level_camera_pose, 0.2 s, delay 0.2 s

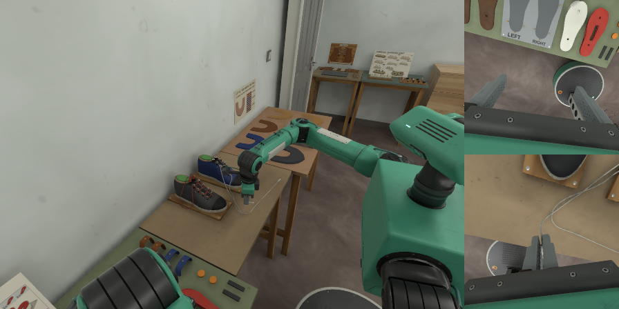R 46 701 726, -5 100 6, 5 -5 100, 6. L -103 449 118, 0 100 0, 41 0 91, 110. Base. Camera 817, -1 54 84, 100 2 0
R511675432495600506505495600006 L474612279500600500541500591110 B500500500

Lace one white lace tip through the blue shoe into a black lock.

R497666452490599511478487597000
